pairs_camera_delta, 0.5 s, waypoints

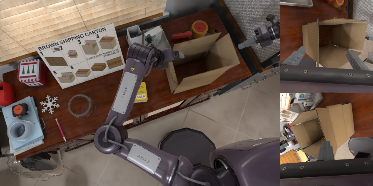R 500 -232 872, -72 29 64, 70 25 67, 0. L 143 -152 830, 56 -6 82, 79 -25 -56, 110. Base. Camera 1065, 0 -27 -96

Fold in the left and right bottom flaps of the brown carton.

R: position x=+5 y=-2 z=+26 rotation rx=-2.9 ry=+10.0 rz=+3.3 | L: position x=+25 y=+2 z=+15 rotation rx=+2.6 ry=-3.0 rz=-0.6 | base forward=+0 left=+0 turn_left=+0.0
